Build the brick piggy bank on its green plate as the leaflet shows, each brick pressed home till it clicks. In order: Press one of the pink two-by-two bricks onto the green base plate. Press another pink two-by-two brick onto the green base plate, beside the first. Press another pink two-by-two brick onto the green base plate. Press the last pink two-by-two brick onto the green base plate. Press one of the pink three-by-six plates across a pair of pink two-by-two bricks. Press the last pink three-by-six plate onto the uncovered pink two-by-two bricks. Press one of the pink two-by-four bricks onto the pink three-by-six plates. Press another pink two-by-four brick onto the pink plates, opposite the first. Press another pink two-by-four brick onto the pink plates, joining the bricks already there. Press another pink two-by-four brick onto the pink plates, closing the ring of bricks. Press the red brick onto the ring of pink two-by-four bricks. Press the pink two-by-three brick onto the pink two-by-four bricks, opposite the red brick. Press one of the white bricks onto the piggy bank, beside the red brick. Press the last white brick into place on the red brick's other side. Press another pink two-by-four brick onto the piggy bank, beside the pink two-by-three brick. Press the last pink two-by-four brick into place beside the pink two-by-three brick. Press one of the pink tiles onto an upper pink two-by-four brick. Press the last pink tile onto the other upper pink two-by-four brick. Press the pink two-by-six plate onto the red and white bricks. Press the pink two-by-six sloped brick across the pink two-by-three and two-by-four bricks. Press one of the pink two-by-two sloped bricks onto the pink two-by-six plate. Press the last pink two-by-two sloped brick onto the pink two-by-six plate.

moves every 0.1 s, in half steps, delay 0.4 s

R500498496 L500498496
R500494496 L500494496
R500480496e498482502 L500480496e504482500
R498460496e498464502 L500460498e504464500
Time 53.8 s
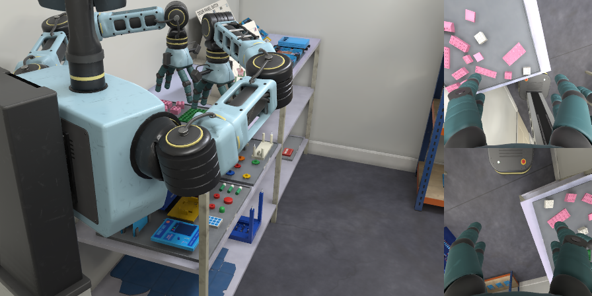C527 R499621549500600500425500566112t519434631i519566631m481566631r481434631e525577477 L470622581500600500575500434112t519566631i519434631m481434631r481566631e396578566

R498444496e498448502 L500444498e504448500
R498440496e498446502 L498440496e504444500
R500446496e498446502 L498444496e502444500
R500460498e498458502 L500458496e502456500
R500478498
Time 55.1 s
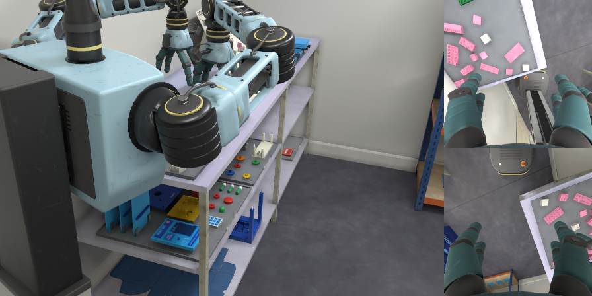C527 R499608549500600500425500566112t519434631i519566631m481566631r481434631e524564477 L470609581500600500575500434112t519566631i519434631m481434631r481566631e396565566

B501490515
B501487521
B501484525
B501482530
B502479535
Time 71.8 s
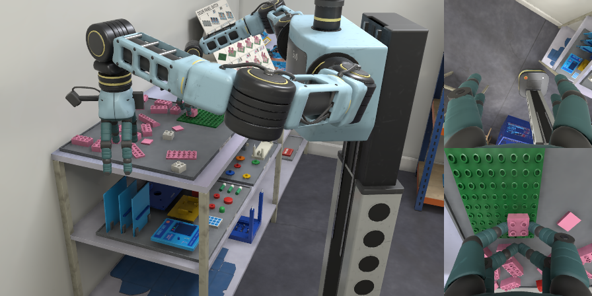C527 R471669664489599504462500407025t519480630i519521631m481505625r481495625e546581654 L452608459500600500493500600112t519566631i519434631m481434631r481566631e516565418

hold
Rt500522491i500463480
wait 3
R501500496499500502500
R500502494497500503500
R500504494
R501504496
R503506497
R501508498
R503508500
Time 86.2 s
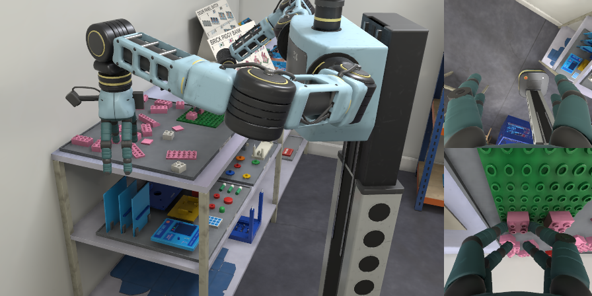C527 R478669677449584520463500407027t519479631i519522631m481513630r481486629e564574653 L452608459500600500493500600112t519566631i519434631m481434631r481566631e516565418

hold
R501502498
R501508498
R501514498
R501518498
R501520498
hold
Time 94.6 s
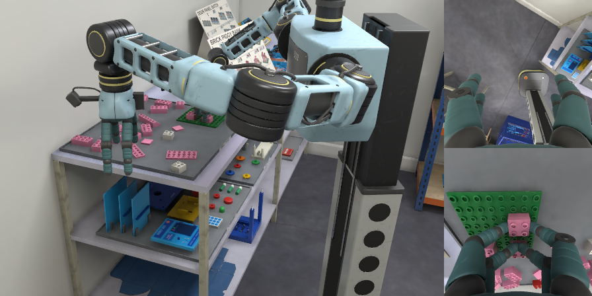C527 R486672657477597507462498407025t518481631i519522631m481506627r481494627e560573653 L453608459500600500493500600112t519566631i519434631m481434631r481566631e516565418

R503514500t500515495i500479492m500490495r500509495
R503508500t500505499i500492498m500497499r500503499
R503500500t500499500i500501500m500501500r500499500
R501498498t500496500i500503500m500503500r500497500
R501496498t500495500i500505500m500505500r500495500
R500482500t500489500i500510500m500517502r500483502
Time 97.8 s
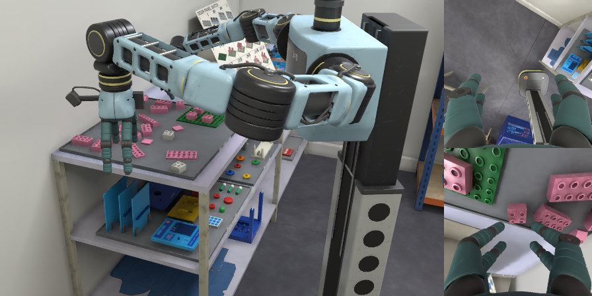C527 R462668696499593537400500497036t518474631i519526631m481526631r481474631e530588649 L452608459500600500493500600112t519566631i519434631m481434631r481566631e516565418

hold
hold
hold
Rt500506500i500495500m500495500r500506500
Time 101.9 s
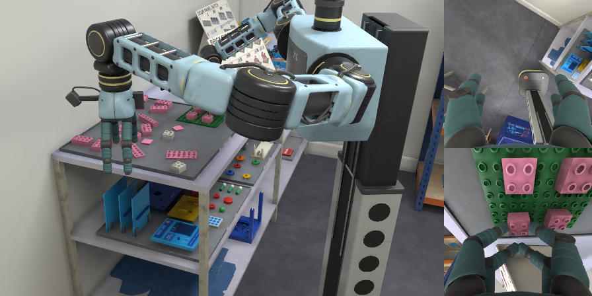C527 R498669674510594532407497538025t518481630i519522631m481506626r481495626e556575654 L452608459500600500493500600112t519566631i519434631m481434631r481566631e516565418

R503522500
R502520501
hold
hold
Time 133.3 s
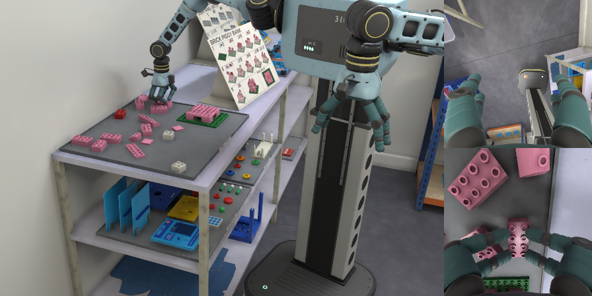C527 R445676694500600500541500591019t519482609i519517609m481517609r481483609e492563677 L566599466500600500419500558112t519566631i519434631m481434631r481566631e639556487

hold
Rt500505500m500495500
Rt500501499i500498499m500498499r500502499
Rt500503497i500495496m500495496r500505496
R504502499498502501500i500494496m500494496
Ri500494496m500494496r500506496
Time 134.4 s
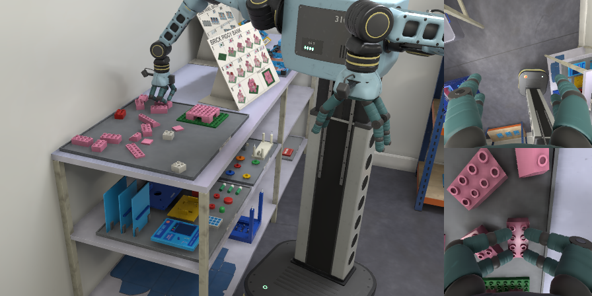C527 R445676694500600500541500591014t519485609i519515609m481515609r481485609e492563677 L566599466500600500419500558112t519566631i519434631m481434631r481566631e638556487

R568422434i500490494r500510494
R593440408500496500500t500507496i500490493m500490493r500510493
R614466385t500507495i500489492m500490493
R622484376i500488492r500510493
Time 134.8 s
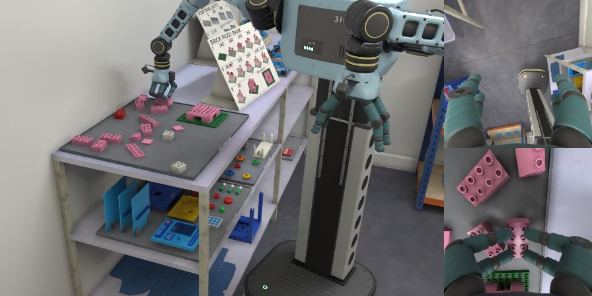C527 R446669692500600500542500591014t519485609i519515609m481515609r481485609e496554679 L566599466500600500419500558112t519566631i519434631m481434631r481566631e639556487

R616496385497498499500t500508495i500488491m500489492r500511492
R599502401
R572508432497498499500
R546516456
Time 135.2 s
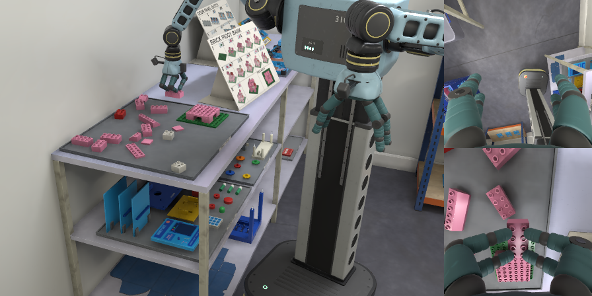C527 R459660680499600501540500592014t519485609i519515609m481514609r481486609e501540676 L566599466500600500419500558112t519566631i519434631m481434631r481566631e638556487

R524524479
R512528492
R506524498497500499500
R504516501
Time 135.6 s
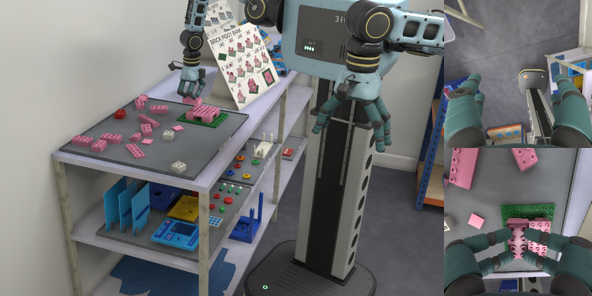C527 R476660662499600501539500592014t519485609i519515609m481514609r481486609e494530663 L566599466500600500419500558112t519566631i519434631m481434631r481566631e638556487

hold
hold
hold
hold
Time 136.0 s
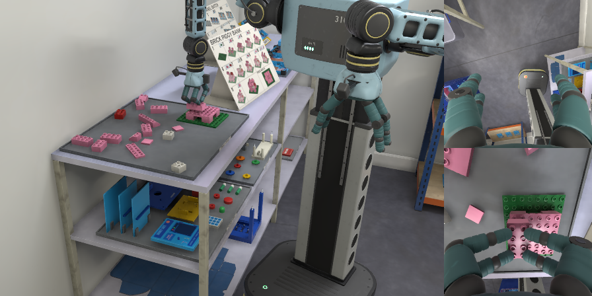C527 R479664660499600500539500592014t519485609i519515609m481514609r481486609e486533656 L566599466500600500419500558112t519566631i519434631m481434631r481566631e639556488

hold
hold
hold
R497500503503500503500e478502467
R495502504506500504500e462506439
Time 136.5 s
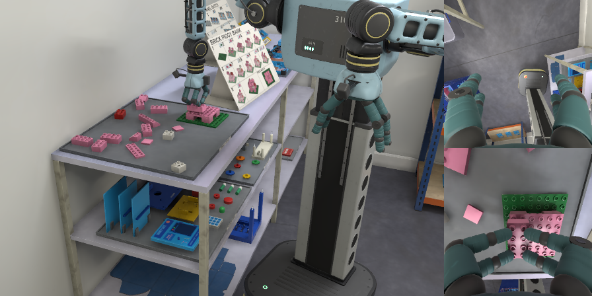C527 R479665660500600500538501592014t519485609i519515609m481514609r481486609e486534656 L566599466500600500419500558112t519566631i519434631m481434631r481566631e639556487

R497504503506500504500e463508443
R500504500e479508469
R501506502e490508489
R503506501e492508496
R503508503e492510496
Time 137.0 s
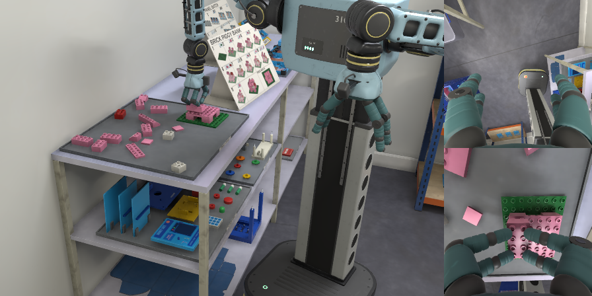C527 R478665660498600502539499592014t519485609i519515609m481514609r481486609e483534652 L566599466500600500419500558112t519566631i519434631m481434631r481566631e639556487

R503508501e492508494
R500514500e487516492
R500520500501500502500e481522488
R500528500e476532487
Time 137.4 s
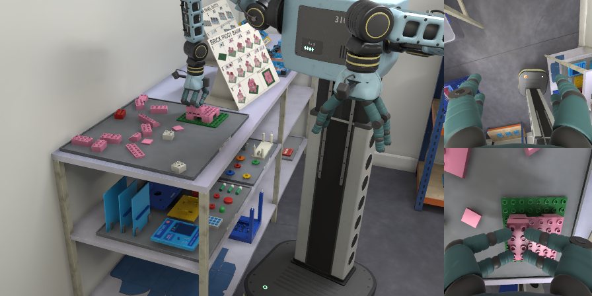C527 R478666660497600502538499592014t519485609i519515609m481514609r481486609e480536648 L566599466500600500419500558112t519566631i519434631m481434631r481566631e639556488

R500536500501500502500e474538486
hold
R501534502
R495504504500500500500 L494498506
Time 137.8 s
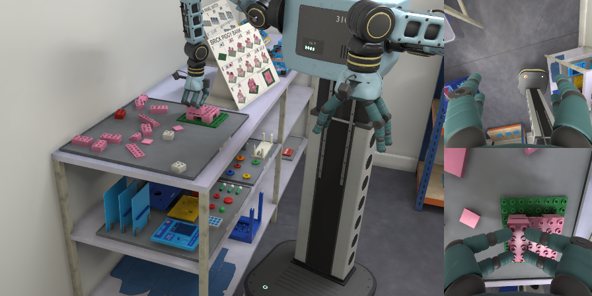C527 R478667660497600503539499592014t519486608i519516608m481515608r481487607e478537647 L566599466500600500419500558112t519566631i519434631m481434631r481566631e638556487

hold
hold
hold
hold
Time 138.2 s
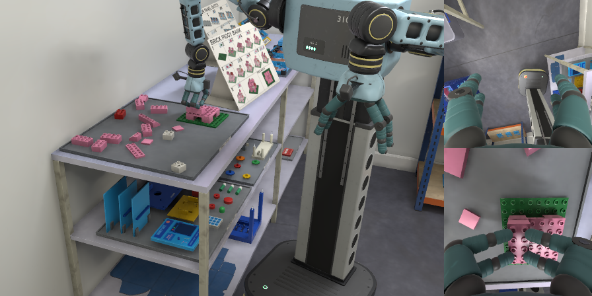C527 R478668660495600504539498592015t519486607i519517607m481515606r481487606e477538645 L567600465500600500419499558112t519566631i519434631m481434631r481566631e639556487

hold
R499502503
R499500503
R499498503
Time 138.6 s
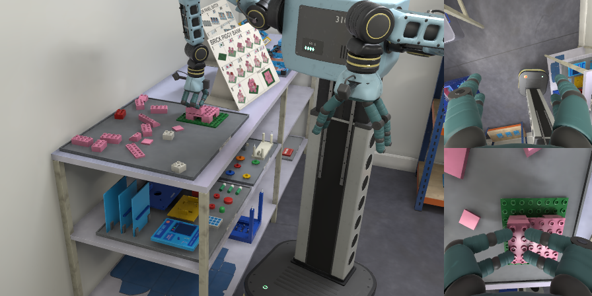C527 R478668660496600504539498592014t519486608i519516608m481515608r481487607e477538645 L566599466500600500419500558112t519566631i519434631m481434631r481566631e639556487

R499500503
R501502502503500501500
R501504502504500501500
R500506500506500500500
R502508499506500500500
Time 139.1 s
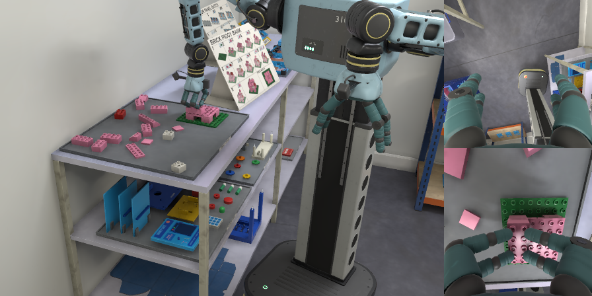C527 R478667660496600504539498592014t519486608i519516609m481515608r481487607e477537645 L566599466500600500419500558112t519566631i519434631m481434631r481566631e639556487

hold
hold
hold
hold
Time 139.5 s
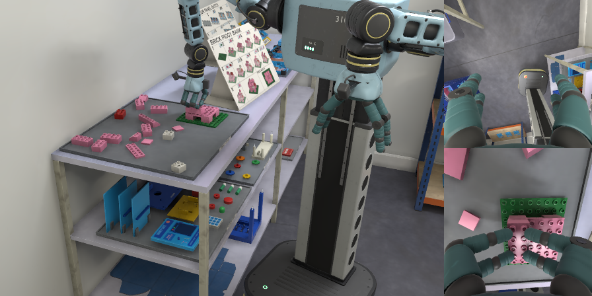C527 R477668660496600506539496592014t519486608i519516609m481515608r481487607e476538643 L566599466500600500419500558112t519566631i519434631m481434631r481566631e639556487

R501508502
R501510502503500501500
R501512502
R501514502
R501514502499500503500
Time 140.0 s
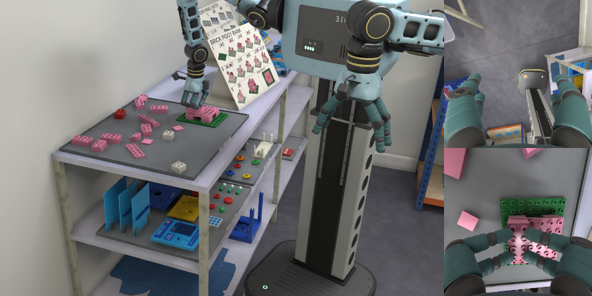C527 R477668660496600508539494592014t519486608i519516609m481515608r481487607e475538640 L566599466500600500419500558112t519566631i519434631m481434631r481566631e639556487

R501514502494500502500
R501514502495500498500
R501512502499500492500
R498512501506500494500
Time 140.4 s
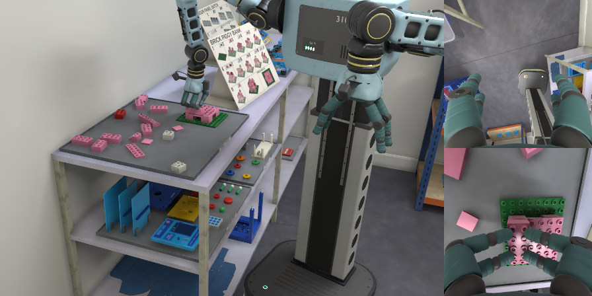C527 R478668660495599509539493592014t519486608i519516609m481515608r481487607e474539638 L566599466500600500419500558112t519566631i519434631m481434631r481566631e639556487

R500510500510500499500
R503510501506500506500
R503510501501500510500
R503510501496500506500
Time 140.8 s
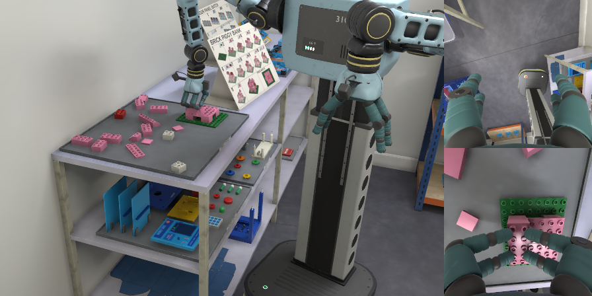C527 R477668660497600509539493592014t519486608i519516609m481515608r481487607e475539640 L566599466500600500419500558112t519566631i519434631m481434631r481566631e639556487

R503510501496498499500
hold
hold
hold
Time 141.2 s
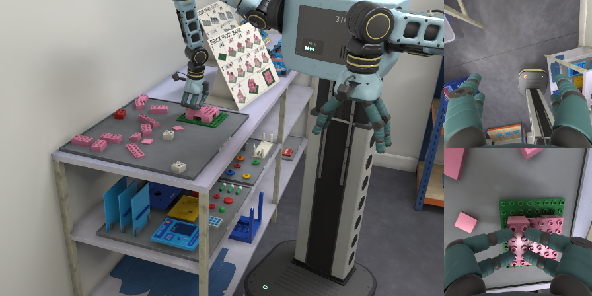C527 R477668660494599511539492592014t519486608i519516609m481516608r481487606e473540635 L566599466500600500419500558112t519566631i519434631m481434631r481566631e639556487

hold
hold
R501510502499500498500
R501512502 L501498502
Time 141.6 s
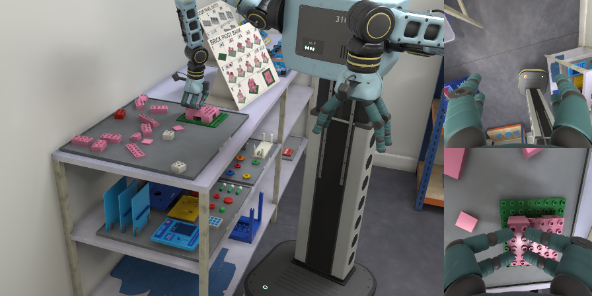C527 R477668660495599510539493592014t519486608i519516609m481515608r481487606e473540637 L566599466500600500419500558112t519566631i519434631m481434631r481566631e639556487

R501514502
R501516502499500496500
R501516502495500498500
R501516502493500498500
R501516502495500498500
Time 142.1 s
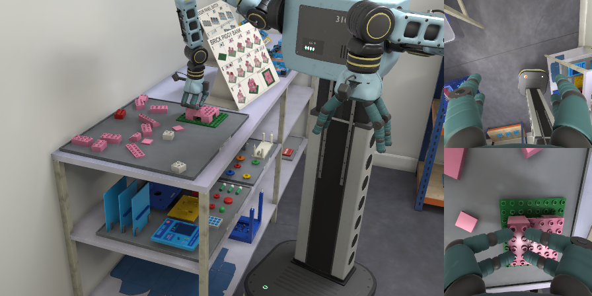C527 R477668660496599510539492592014t519486608i519517609m481515608r481487606e473540637 L566599466500600500419500558112t519566631i519434631m481434631r481566631e639556487

R501516502500500494500
R498514501506500494500
R500516500510500499500
R501516502506500504500
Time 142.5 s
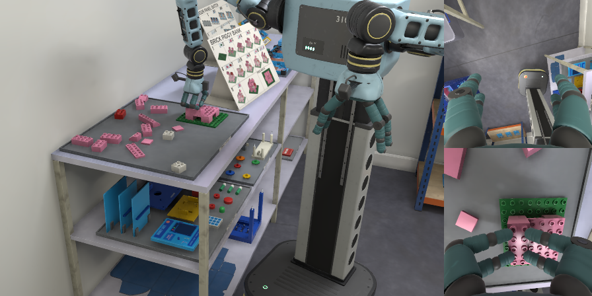C527 R477668660497600508539494592014t519486608i519516608m481515608r481487607e474539640 L566599466500600500419500558112t519566631i519434631m481434631r481566631e639556487

R503516501499500509500e480526467
R501516502495500504500e490518497
R501514502496498499500
R501514502497500497500
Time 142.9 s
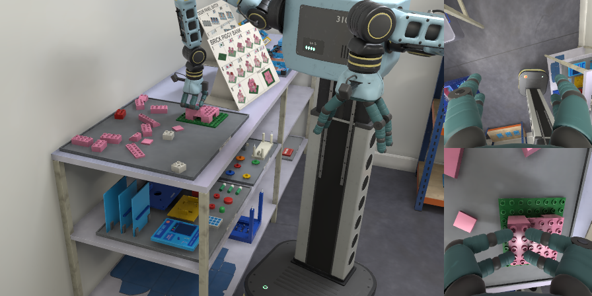C527 R477669660498599512539490592014t519486607i519517609m481516608r481488606e474540638 L567599466500600500419500558112t519566631i519434631m481434631r481566631e639556487

hold
hold
hold
R501508502t500505497i500489494m500490495r500507496
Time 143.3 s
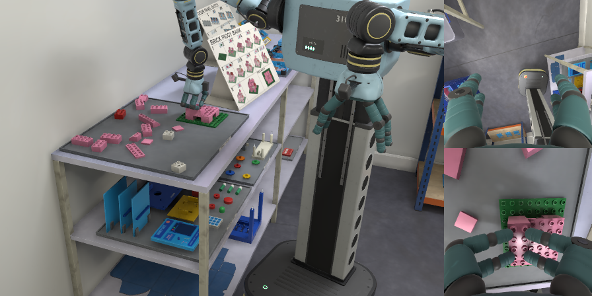C527 R477669660497599510539492592014t519486607i519517609m481516608r481487606e473540636 L566599466500600500419500558112t519566631i519434631m481434631r481566631e639556487

R499500503t500502499i500496498m500497498r500502499
R499494503t500499500i500501500m500501500r500499500
R499486503t500498500i500502500m500502500r500498500
R503474501
R501466502t500499500i500500499m500501500r500499500
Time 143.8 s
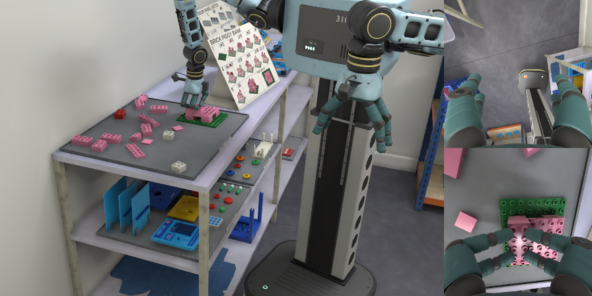C527 R477668660497599510539492592014t519486607i519517609m481516608r481487606e473540636 L566599466500600500419500558112t519566631i519434631m481434631r481566631e639556487

R490464508498494501500t500498501i500499500r500498501
R472470518497488499500i500499500m500500501r500497502
R449478531497480499500
R432488541496474499500t500499501r500498502e580500642
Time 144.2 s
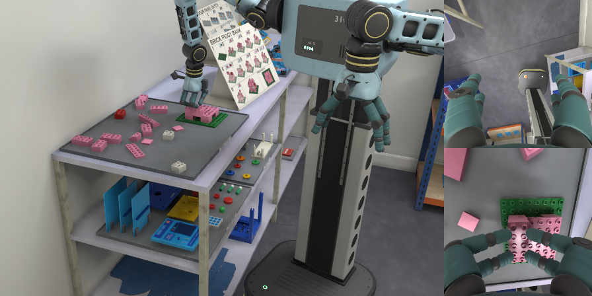C527 R477666660497599510539492592018t519485607i519518609m481517608r481486606e475538637 L566599466500600500419500558112t519566631i519434631m481434631r481566631e639556487

R420494549495468498500e576528637
R398498559492458494500r500499501e564558622
R379500566489450493500
R382506563490452495500
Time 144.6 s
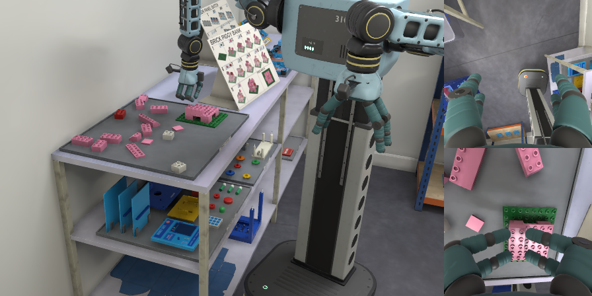C527 R471661663497600508531493595018t519483608i519517608m481518609r481483608e483531648 L566599466500600500419500558112t519566631i519434631m481434631r481566631e639556487

R402514552492460496500
R435534533496474499500
R464550519498486501500
R486552507501494502500
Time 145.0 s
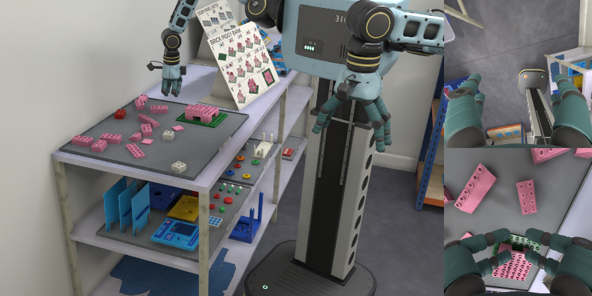C527 R453661674499600503507497600019t519483609i519517608m481517609r481483609e495539671 L566599466500600500419500558112t519566631i519434631m481434631r481566631e639556487

R497542503
hold
R503510501
hold
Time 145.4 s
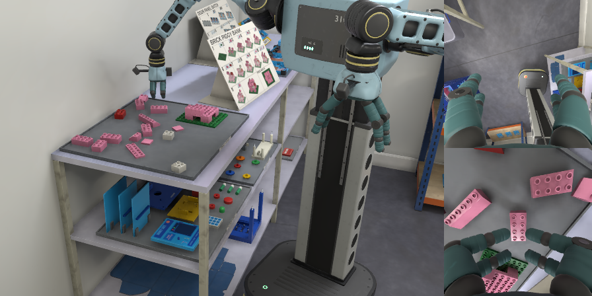C527 R442667680501600499492501600019t519483609i519517608m481517609r481483609e492552675 L566599466500600500419500558112t519566631i519434631m481434631r481566631e639556487

hold
hold
hold
R502498499
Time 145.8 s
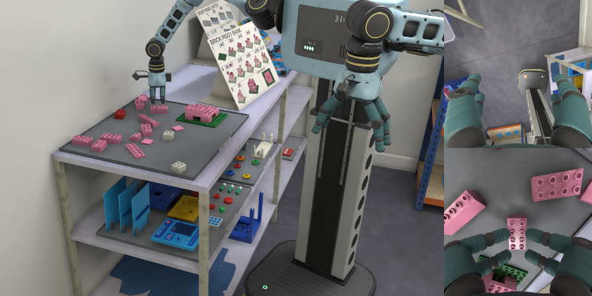C527 R442671680500600500491500600019t519483609i519517608m481517609r481483609e489556674 L566599466500600500419500558112t519566631i519434631m481434631r481566631e639556487

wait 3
R504510499
R504520499
R504526499
R504524499
hold
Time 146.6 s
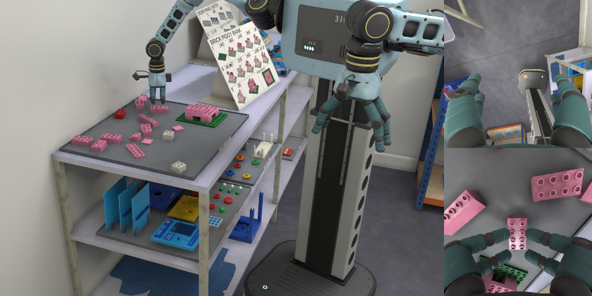C527 R442671680500600500491500600019t519483609i519517608m481517609r481483609e489556674 L566599466500600500419500558112t519566631i519434631m481434631r481566631e639556487

R502506499
hold
hold
hold
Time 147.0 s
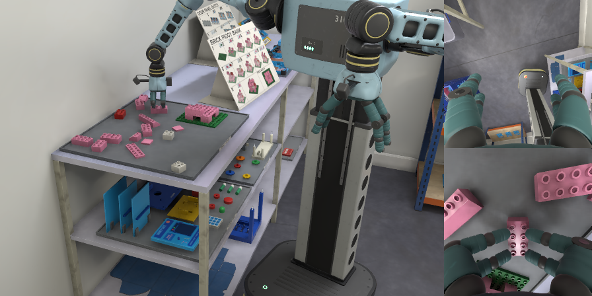C527 R442676679500600500491500600019t519483609i519517608m481517609r481483609e487559673 L566599466500600500419500558112t519566631i519434631m481434631r481566631e639556487

Rt500505500i500496500m500495500r500505500
R503498501
Rt500499500i500498500m500495500r500505500
Rt500500499m500499500r500501500
Rt500503497i500495497m500495496r500505496
hold
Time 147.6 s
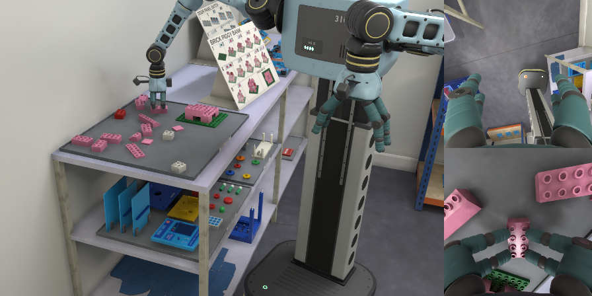C527 R442676679500600500491500600018t519483609i519517609m481517609r481483609e487559673 L566599466500600500419500558112t519566631i519434631m481434631r481566631e639556487

Rt500504498i500495497m500494496r500506496
R506498500t500505498i500494496m500493495r500507495
R516482498500502500500i500493496
R535460496500508500500t500505497m500492494r500508494
R567436491500518500500t500506496i500492494
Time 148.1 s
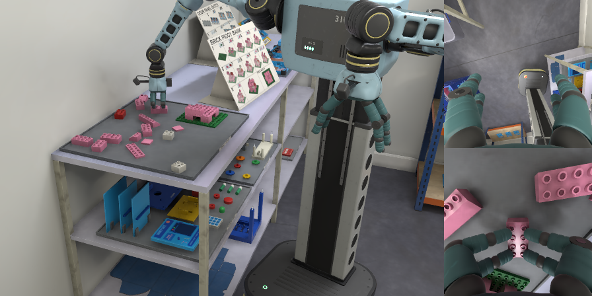C527 R442676679500600500491500600014t519485608i519515609m481515609r481485609e487559673 L566599466500600500419500558112t519566631i519434631m481434631r481566631e639556487

R601424486500528500500
R631436481500536500500i500490494m500490494r500510494
R651458476500542500500t500507496i500490493m500490493r500510493
R659482476497544499500i500489493m500489493r500511493
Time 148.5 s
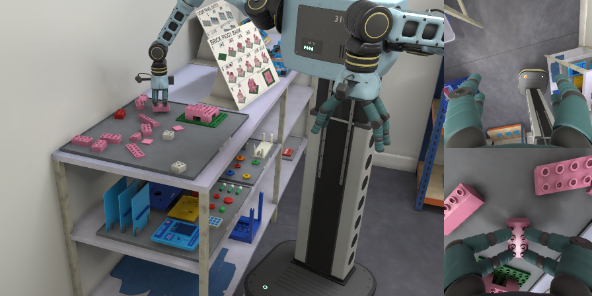C527 R445672679500600500494500600014t519485609i519516609m481515609r481485609e489556674 L566599466500600500419500558112t519566631i519434631m481434631r481566631e639556487

R655494477497544499500t500508495i500488492m500489492r500511492
R635498480497538499500
R607500485499530498500i500488491r500510493
R569504491499520498500i500490493m500491494r500508495
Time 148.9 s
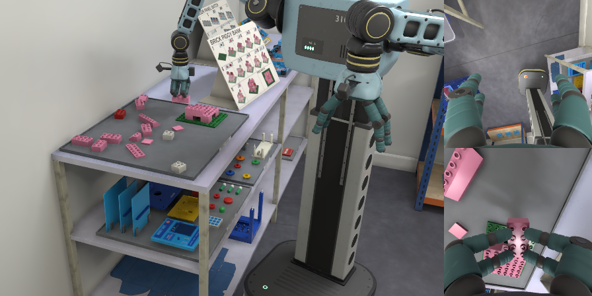C527 R467663676499600501515499599014t519485609i519516609m481514609r481486609e498539673 L566599466500600500419500558112t519566631i519434631m481434631r481566631e639556487

R538508495t500507495
R516510498499504498500i500489492r500509494
R508510499
R503508501
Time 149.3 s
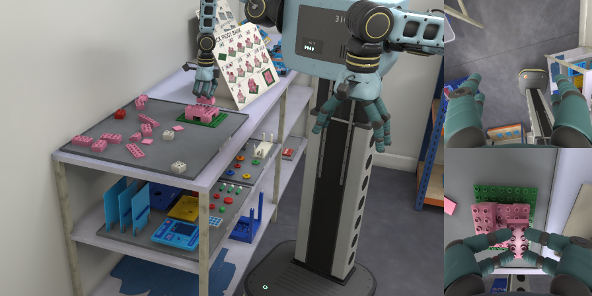C527 R489662672499600500535500594014t519485609i519515609m481514609r481486609e497532667 L566599466500600500419500558112t519566631i519434631m481434631r481566631e639556487

R503506501
Rt500506496i500491494m500493495r500507496
hold
hold
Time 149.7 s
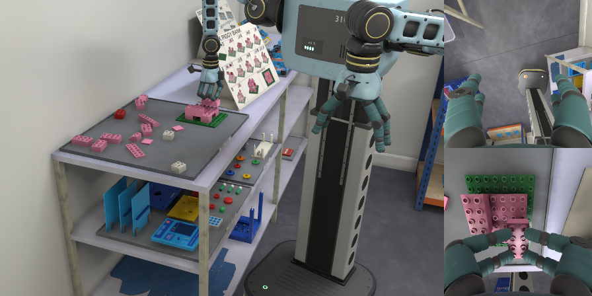C527 R492664672500600500538500592014t519485609i519515609m481514609r481486609e495533666 L566599466500600500419500558112t519566631i519434631m481434631r481566631e639556487

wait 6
R501500502
hold
hold
Ri500491493m500493496r500506497
hold
hold
hold
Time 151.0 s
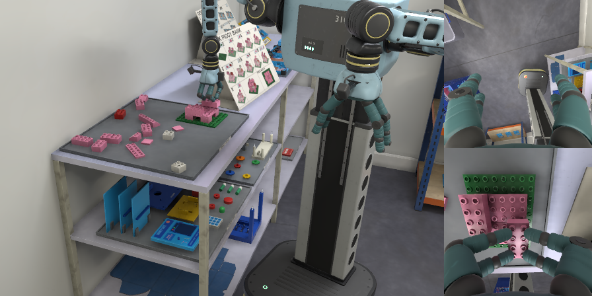C527 R492665672500600500538500592014t519485609i519515609m481514609r481486609e494534666 L566599466500600500419500558112t519566631i519434631m481434631r481566631e639556487

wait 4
R498502501499502503500
R494504502499502504500
R494504502
Rt500507495
R500504500
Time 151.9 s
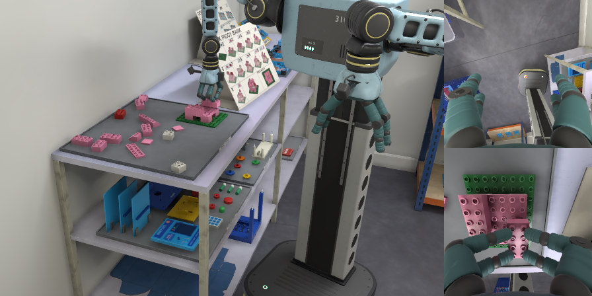C527 R492665672500600500538500592014t519485609i519515609m481514609r481486609e494534666 L566599466500600500419500558112t519566631i519434631m481434631r481566631e639556487

R502506499
R503508501
R503508501
R503512501
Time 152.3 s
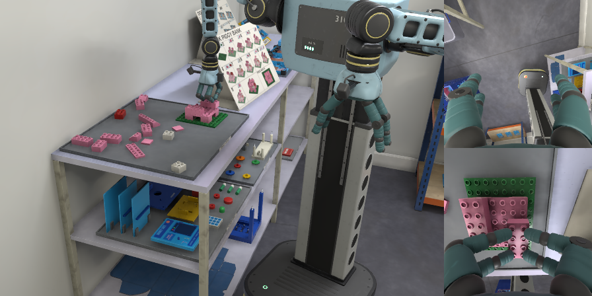C527 R491666672498600500539501592014t519485609i519515609m481514609r481486609e494534667 L566599466500600500419500558112t519566631i519434631m481434631r481566631e639556487

R503518501501502502500
R503528501t500507494i500489492m500492495r500507496
R503534501t500508494i500488492m500491495r500508496
R503532501t500508496i500488493m500488492r500511492
